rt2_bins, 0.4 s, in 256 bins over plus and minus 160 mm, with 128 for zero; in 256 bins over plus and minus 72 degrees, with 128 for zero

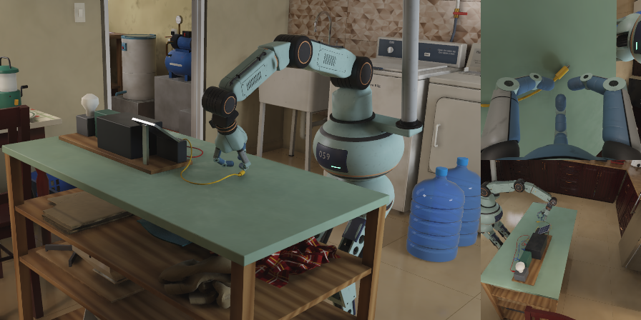R 532 48 44, -48 -21 -85, -73 63 26, 24, tips 0 -20 133, 17 10 133, -17 10 133. Base. Camera 1652 1353 565, -63 -73 -28, -76 65 3

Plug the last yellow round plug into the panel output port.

0 116 123 113 128 128 133 212 128 128 128 128 128 128 128 128 128 128 128 128
